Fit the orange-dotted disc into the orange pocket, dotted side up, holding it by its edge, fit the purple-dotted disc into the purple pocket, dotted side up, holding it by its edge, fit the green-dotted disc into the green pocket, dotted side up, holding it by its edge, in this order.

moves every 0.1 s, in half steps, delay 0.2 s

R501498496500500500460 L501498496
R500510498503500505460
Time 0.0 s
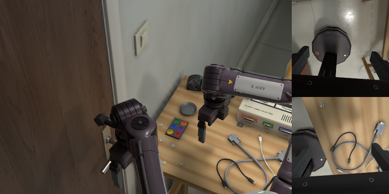C547 R543814506500600500561500579110e601729457 L482769436500600500561500579110e502711347

R498528500509498510460
R495550503513498516500
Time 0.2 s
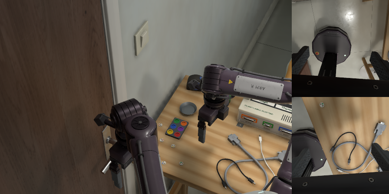C547 R543815506499600501561500579110e602730457 L482769435500600500561500579110e502711347

R493570505520498526500
R488582508523498530460
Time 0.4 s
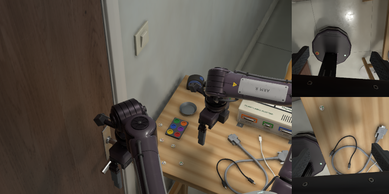C547 R543820507493600506561500580096e608735459 L482768435500600500561500579110e502711347

R484586511523496530460e556570505
R477584514520496526460
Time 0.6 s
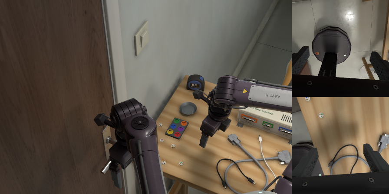C547 R542830508481597514560500580067e617744460 L483768436500600500561500579110e502711347

R472576520516496523473
R474552522512496514500
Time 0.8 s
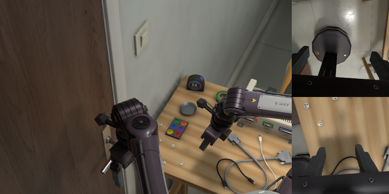C547 R539840510471593521559500581038e621750460 L483768436500600500561500579110e502711347

R482522521
R487502518
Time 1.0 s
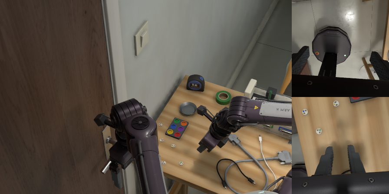C547 R536846512465591524557500582026e622755462 L482769436500600500561500579110e502711347

R485498516500500500500e492542521
R485500516498498498500e496560524
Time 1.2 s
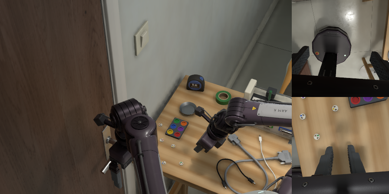C547 R534847515465590525557500582026e621758464 L482769436500600500561500579110e502711347

R485500516e494568523
R484498520e492594523
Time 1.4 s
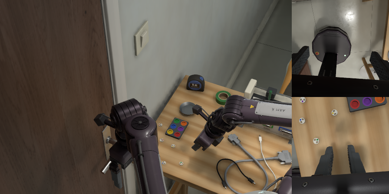C547 R532847517465591524556500583026e620764467 L482768435500600500561500579110e502711347

R484496520500502498500e484646522
R489502516498500498500e462660518
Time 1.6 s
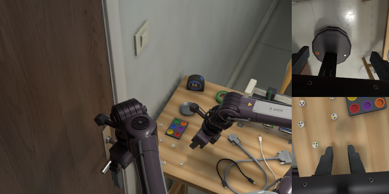C547 R530847519465591524556500583026e620773469 L482769436500600500561500579110e502711347

R485504518497498495500e448610518
R476502520e442558520
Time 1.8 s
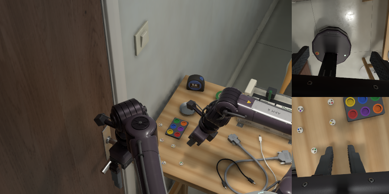C547 R529847522466591523557500582026e616790471 L482768436500600500561500579110e502711347

R472496524499498496500e443526523
R471498526499498496500e445508523
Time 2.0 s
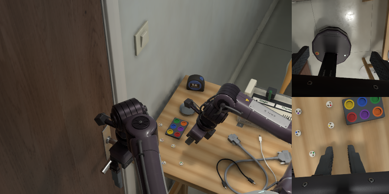C547 R526848525467592522556501583026e611797473 L482769436500600500561500579110e502711347

R471498529499500496500e450494522 L501500496
R468500535497500495500e439482526
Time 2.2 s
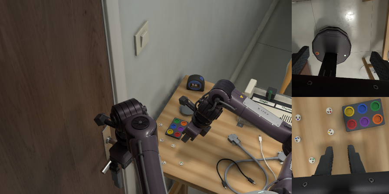C547 R523848528469593520555501583026e605798476 L482768435500600500561500579110e502711347

R462498544497500493500e427478526
R457498548497500493500e419476523
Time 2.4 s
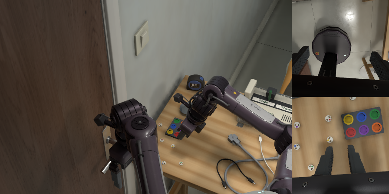C547 R519848532471594519555501583026e599796478 L482769436500600500561500579110e502711347

R455498547497498493500e412476517
R455498547499498494500e405476512
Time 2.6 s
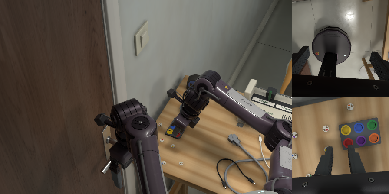C547 R514849537473595517555501583026e590793481 L482769436500600500561500579110e502711347

R455500547499500494500
R467504537499500496500
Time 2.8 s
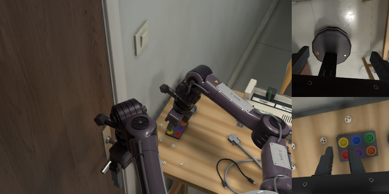C547 R509849543475596515554500584026e579790482 L482769436500600500561500579110e502711347

R480508521498500498500
R488510512500500498500
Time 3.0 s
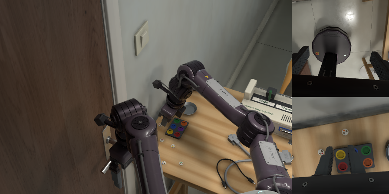C547 R505849548477596514554500584026e569787482 L482769436500600500561500579110e502711347

R488510508
R487506516 L501498496
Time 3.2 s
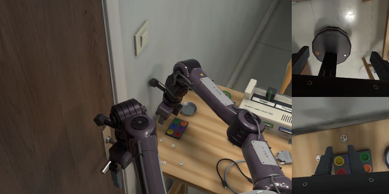C547 R504851550478597514554500584026e563786482 L482769436500600500561500579110e502711347

R486502520
R489510504500500498500
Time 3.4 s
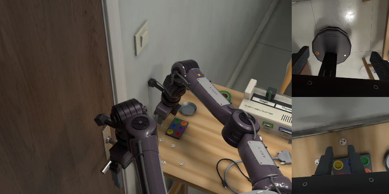C547 R502852552478597514554500584026e557784480 L483769436500600500561500579110e502711347

R493518493e475504492
R497518495498500498500e510518504
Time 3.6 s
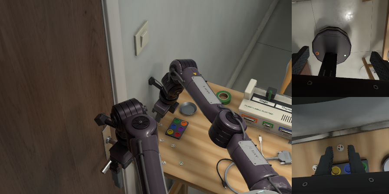C547 R501853553478597514554500584026e548781477 L482769436500600500561500579110e502711347

R502514500e515518505
Re510512504
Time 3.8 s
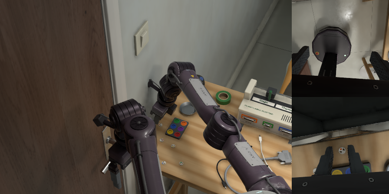C547 R500855553479597515554499584026e549783478 L482769435500600500561500579110e502711347

R504506489
hold
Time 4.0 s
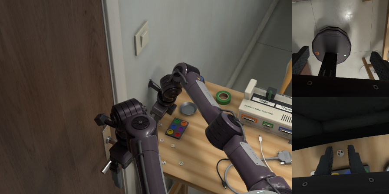C547 R500856555479597514554500584026e550784478 L483769436500600500561500579110e502711347

hold
hold
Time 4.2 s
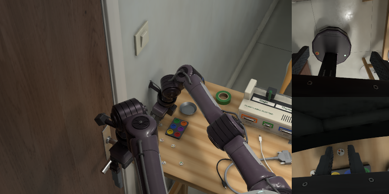C547 R500857554480597513554500584026e550785478 L482769436500600500561500579110e502711347

hold
R505504495502500502500
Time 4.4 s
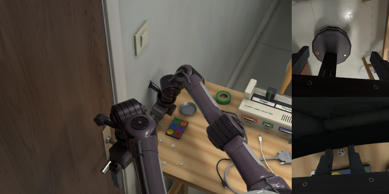C547 R500857554480597513554500584026e550785478 L482769436500600500561500579110e502711347

R505514493
R504518490503500505500e524540502
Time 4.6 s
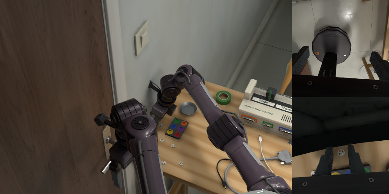C547 R500857554479597513554500584026e551786478 L482769436500600500561500579110e502711347

R504514490e526540504
R505510493502500502500
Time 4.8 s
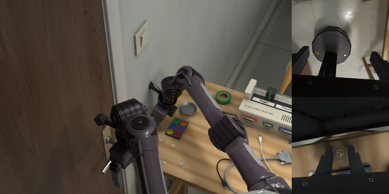C547 R500860554478596514554500584026e554790479 L482769436500600500561500579110e502711347

R501504492
hold
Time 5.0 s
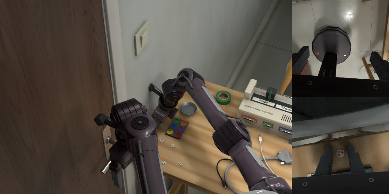C547 R501861554477596515554500584026e556793479 L482769436500600500561500579110e502711347

R501498494
hold
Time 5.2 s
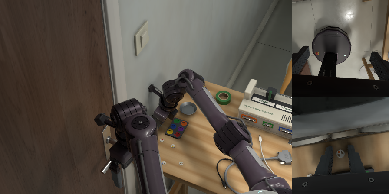C547 R501861554477596515554500584026e556793479 L482769436500600500561500579110e502711347

hold
hold
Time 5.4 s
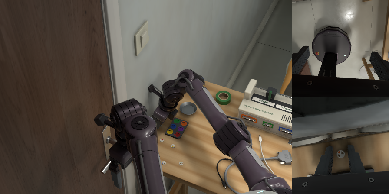C547 R501862554477596515554500584026e556793479 L482769436500600500561500579110e502711347

hold
R503496492500500500486
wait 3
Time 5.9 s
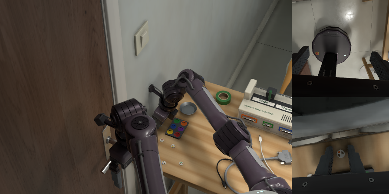C547 R501861554477596515554500584026e556793479 L482769436500600500561500579110e502711347

hold
hold
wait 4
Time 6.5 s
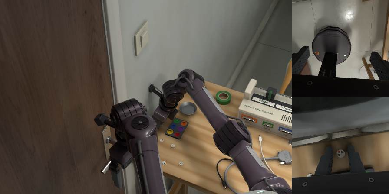C547 R501861554477596515554500584020e556793479 L482769436500600500561500579110e502711347

hold
hold
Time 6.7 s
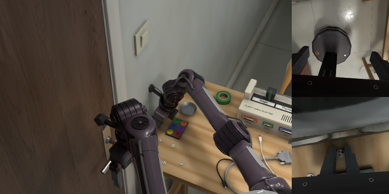C547 R501861554477596515554500584014e556793479 L482769436500600500561500579110e502711347

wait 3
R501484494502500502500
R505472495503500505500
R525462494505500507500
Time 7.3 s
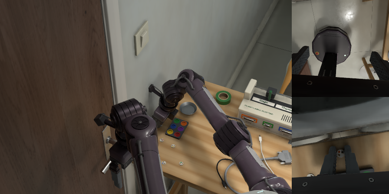C547 R501860554476596515554500584014e557793479 L482769436500600500561500579110e502711347

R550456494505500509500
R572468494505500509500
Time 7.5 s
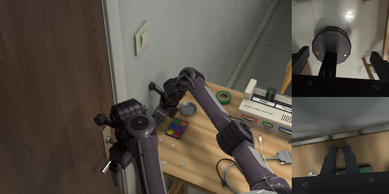C547 R503856554474595517554500584014e562796480 L482769436500600500561500579110e502711347

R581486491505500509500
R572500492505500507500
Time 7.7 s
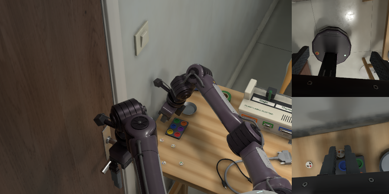C547 R510853554471594519554500584015e572799481 L482769436500600500561500579110e502711347

R558504494505500507500e570510492
R533508496503500507500e550502492
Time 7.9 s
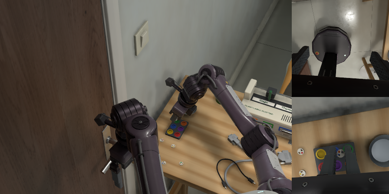C547 R519853553468593521554500584014e582803480 L483768436500600500561500579110e502711347

R515512496503500507500
hold
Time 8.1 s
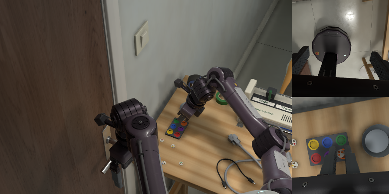C547 R523854553466591522554500584014e589803479 L482769436500600500561500579110e502711347

hold
hold
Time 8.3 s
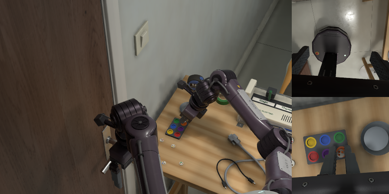C547 R524855553464591523554500584014e590804478 L482769436500600500561500579110e502711347

hold
hold
hold
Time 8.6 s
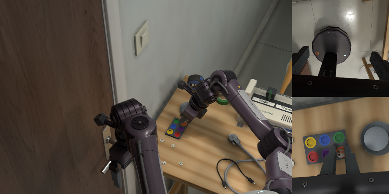C547 R523855553464591523554500584014e590803478 L482769436500600500561500579110e502711347

R503496494
hold
R501496494
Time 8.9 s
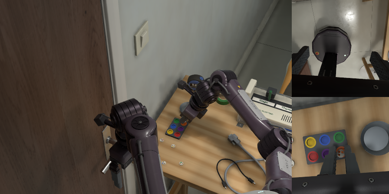C547 R524855553464591523554500584014e591803478 L482769436500600500561500579110e502711347

hold
hold
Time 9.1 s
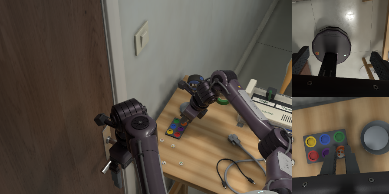C547 R524855553464591523554500584014e591803478 L482769436500600500561500579110e502711347

R500506500
R500514502
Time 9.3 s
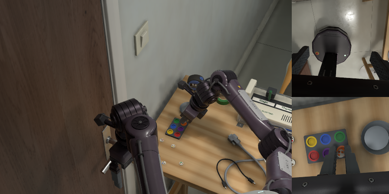C547 R524855552464591523554500584014e591804478 L482769436500600500561500579110e502711347

R498514502
R498512500
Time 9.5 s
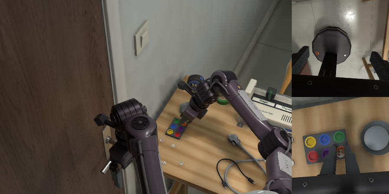C547 R523856553464591523554500584014e590804478 L482769436500600500561500579110e502711347

R500508498
R501504496
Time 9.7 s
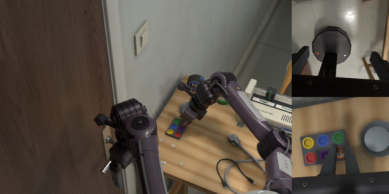C547 R523858554464591523554500584014e590804478 L482769436500600500561500579110e502711347

R501500496
R501500496
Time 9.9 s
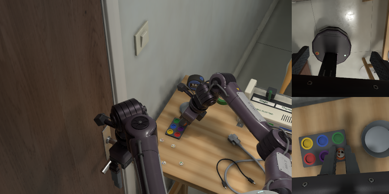C547 R523859554464591523554500584014e590805478 L482769436500600500561500579110e502711347

hold
hold
R501498496500500500504
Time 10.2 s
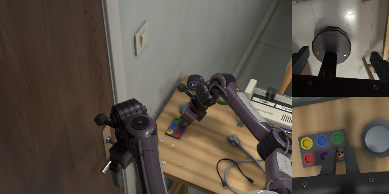C547 R523859554464591523554500584014e590805478 L482769436500600500561500579110e502711347

hold
hold
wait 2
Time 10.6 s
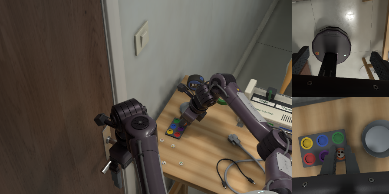C547 R523859553464591523554500584018e590805478 L482769436500600500561500579110e502711347

hold
R503486496498504498500
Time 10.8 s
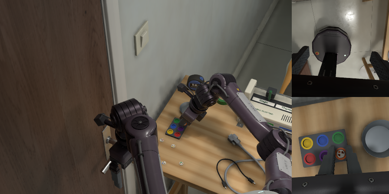C547 R523859553464591523554500584018e590805478 L482769436500600500561500579110e502711347

R499474492495508495508
R480466474495510493500e476484510
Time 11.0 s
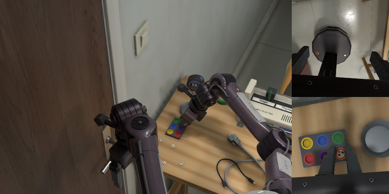C547 R523858553465591522555500584018e590804478 L482769436500600500561500579110e502711347

R461468453493512491500e478480508
R448478436493512491500e480472511
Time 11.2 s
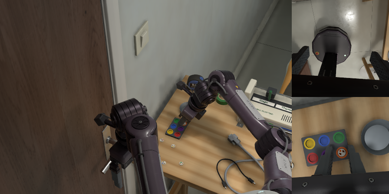C547 R521855551468592522558501581026e588803479 L482769436500600500561500579110e502711347

R439490427491514490500e476462512
R438498422490514490500e467456513
